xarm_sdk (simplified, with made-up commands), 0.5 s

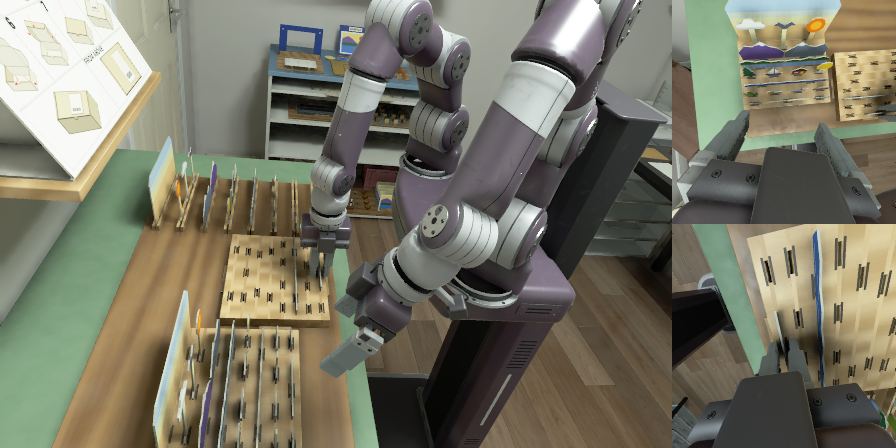R 300 11 50, 0 -1 -100, 100 2 0, 16. L 302 318 204, 44 -11 -89, -24 -97 0, 94. Base. Camera 399 721 675, -13 -80 -58, -99 7 13
right.set_servo_cartesian([300.1, 11.3, 50.0, -179.8, 0.3, 91.1])
right.set_gripper_position(149)
left.set_servo_cartesian([301.7, 318.3, 204.4, -179.9, -26.9, -14.1])
left.set_gripper_position(850)
base.move(0.0, 0.0, 0.0)

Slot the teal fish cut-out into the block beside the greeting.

right.set_servo_cartesian([312.4, -33.5, 82.9, -179.9, 0.2, 91.1])
left.set_servo_cartesian([301.3, 318.5, 204.4, -179.9, -26.9, -14.1])
base.move(-0.1, 0.0, 0.0)
